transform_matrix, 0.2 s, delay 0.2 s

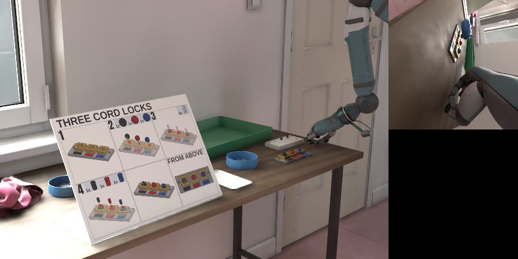R 457 -113 12, 29 -55 -78, 91 42 4, 0, tips 17 35 107, 19 53 108, 7 43 70. Base. Camera 551 1752 563, 18 -95 -27, -98 -18 0
matrix: -0.311 0.905 0.289 0.457 0.717 0.423 -0.554 -0.113 -0.624 0.035 -0.781 0.012; gripper: 0.000; thumb: 0.017 0.035 0.107; index: 0.019 0.053 0.108; middle: 0.007 0.043 0.070
base: 0.000 0.000 0.000

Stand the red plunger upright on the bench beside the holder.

matrix: -0.317 0.900 0.299 0.458 0.705 0.435 -0.561 -0.114 -0.635 0.033 -0.772 0.009; thumb: 0.018 0.036 0.106; index: 0.019 0.052 0.107; middle: 0.007 0.043 0.071
base: 0.000 0.000 -0.001
